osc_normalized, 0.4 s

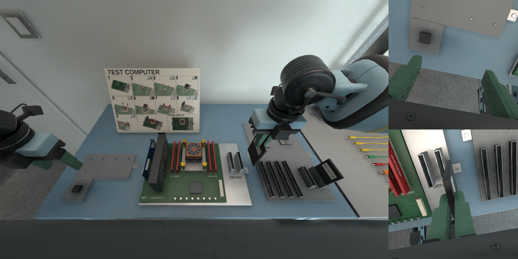R 408 -206 186, 0 0 -100, 0 -100 0, 6. L 339 375 177, 0 0 -100, 0 -100 0, 78. Base. Head 0 50. Camera 182 0 522, 64 0 -77, 0 -100 0

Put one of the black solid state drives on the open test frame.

[0.058, 0.314, -0.177, 0.000, 0.000, 0.000, 1.00, 0.000, 0.000, 0.000, 0.000, 0.000, 0.000, -0.42, 0.000, 0.000, 0.000, 0.000, 0.000]
